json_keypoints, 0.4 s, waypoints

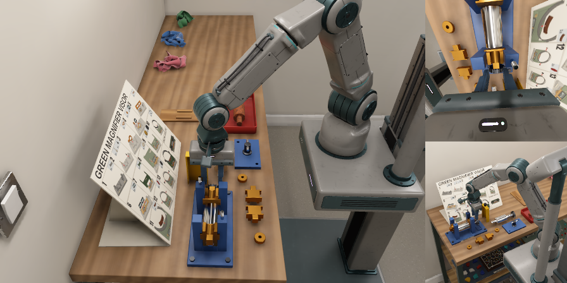R 473 241 980, 0 1 -100, 100 0 0, 31. Base. Camera 431 913 1684, 4 -76 -65, -100 -4 -2
{"arm": {"points": [472.4, 239.9, 1100.4, 447.3, 240.7, 980.3, 497.9, 240.8, 980.4]}, "base": [0.0, 0.0, 0.000]}

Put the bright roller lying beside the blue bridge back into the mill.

{"arm": {"points": [466.5, 171.0, 1147.4, 425.5, 171.7, 1027.3, 508.0, 172.0, 1027.5]}, "base": [-0.1, 0.0, 0.000]}
